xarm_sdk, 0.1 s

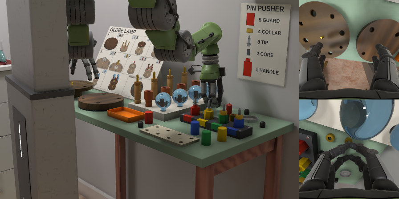R 545 65 39, 5 -9 -99, 86 50 0, 0, tips 18 -5 147, 18 7 147, -18 6 147, -18 -7 146. L 196 494 109, 0 0 -100, 34 -94 0, 126, tips 18 74 147, 18 -74 147, -18 -74 147, -18 74 147. Base. Camera -422 -1125 448, 49 84 -25, 86 -50 0
right.set_servo_cartesian([544.9, 65.1, 38.6, 180.0, 5.8, 120.3])
right.set_gripper_position(0)
right.move_thumb(18.4, -4.9, 146.7)
right.move_index(18.4, 7.4, 146.6)
right.move_middle(-18.4, 5.6, 146.7)
right.move_ring(-18.4, -7.0, 146.3)
left.set_servo_cartesian([195.9, 494.4, 109.1, -179.9, 0.0, 20.0])
left.set_gripper_position(850)
left.move_thumb(18.4, 74.0, 146.6)
left.move_index(18.4, -74.1, 146.5)
left.move_middle(-18.4, -74.1, 146.5)
left.move_ring(-18.4, 74.1, 146.5)
base.move(0.0, 0.0, 0.0)

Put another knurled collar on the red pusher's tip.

right.set_servo_cartesian([545.0, 64.6, 37.2, 179.9, 5.7, 120.3])
right.move_thumb(18.4, -1.7, 144.9)
right.move_index(18.4, 1.6, 144.2)
right.move_middle(-18.4, 1.2, 144.7)
right.move_ring(-18.4, -2.7, 144.4)
left.set_servo_cartesian([196.0, 494.4, 109.1, -179.9, 0.0, 20.0])
base.move(0.0, 0.1, 0.0)
